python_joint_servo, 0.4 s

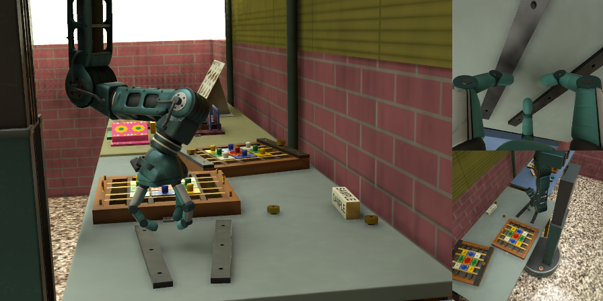R joints 43 -12 102 -25 -113 -51, 199 -156 49, 11 0 -99, 99 4 11, 50, tips 0 -34 141, 29 17 139, -29 16 140. Torso joints 829. Base. Camera 104 -1409 438, 16 97 -19, 98 -17 -3
arm.servo_j([0.759, -0.209, 1.776, -0.442, -1.965, -0.884])
arm.gripper.move(0.050)
arm.move_thumb(0.000, -0.034, 0.141)
arm.move_index(0.029, 0.017, 0.139)
arm.move_middle(-0.029, 0.016, 0.140)
torso.move(0.829)
base.move(0.000, 0.000, 0.000)

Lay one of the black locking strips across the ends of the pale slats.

arm.servo_j([0.839, -0.175, 1.692, -0.575, -1.934, -0.989])
arm.gripper.move(0.053)
arm.move_thumb(0.000, -0.035, 0.141)
arm.move_index(0.030, 0.017, 0.140)
arm.move_middle(-0.030, 0.018, 0.140)
